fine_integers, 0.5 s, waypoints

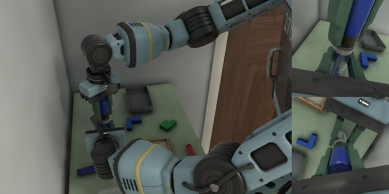R 543 -28 869, -1 0 -100, 53 85 0, 32. L 544 -33 817, 36 -90 -25, -93 -38 0, 30. Base. Camera 261 620 1405, 19 -80 -57, -98 -22 -1
54263,-2777,86927,-8571,-30137,-14,3153,54422,-3260,81685,17029,-11465,13227,3005,0,0,0

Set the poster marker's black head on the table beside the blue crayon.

54263,-2777,87327,-3274,-31060,-35,0,54322,-3252,81632,17045,-11479,13160,0,9,3,-2
